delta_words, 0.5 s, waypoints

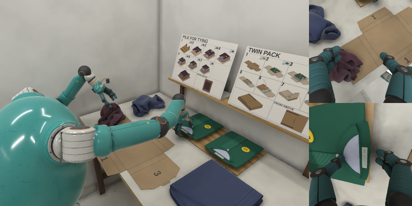R 181 721 1010, 23 96 14, -77 27 -57, 75, tips 0 -47 146, 12 45 147, -12 45 147. L -266 563 1094, 58 81 -2, -3 0 -100, 95, tips 0 57 146, 12 -56 147, -12 -55 147. Base. Camera 757, 0 47 89, 100 1 0

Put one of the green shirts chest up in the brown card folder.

R left 30 down 1 near 21 tipaway 0 close 12t500504500i500500500m500500500 L down 1 close 1t500500500i500500500m500500500 B500500500
